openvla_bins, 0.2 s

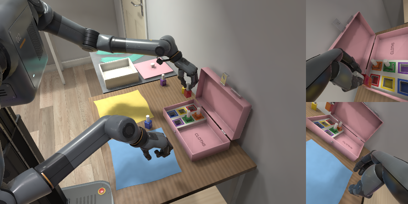R 12 188 826, 6 77 64, 94 -26 23, 37, tips 16 20 124, 26 73 125, 6 73 125, -13 40 66. L 167 -78 1092, 12 80 59, -89 -18 42, 8, tips 17 -34 123, 25 -60 124, 6 -57 125, -14 -42 56. Base. Camera 793, -5 -77 -63

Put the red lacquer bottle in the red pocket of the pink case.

128 128 128 128 128 128 99 128 128 128 128 128 128 128 128 128 128 128 128 141 150 132 128 136 133 0 128 128 128 128 128 128 128 128 128 128 128 128 128 128 128
